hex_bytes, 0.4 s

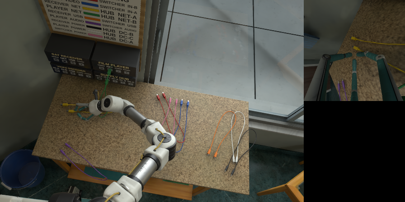R -301 1349 582, -70 69 14, 68 72 -13, 17, tips 0 -15 199, 13 7 200, -13 8 199. Base. Camera 1419, 8 89 44, 100 -8 0

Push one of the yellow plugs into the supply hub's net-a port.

87A80095C804814816E66800800800800800800800800800800800800
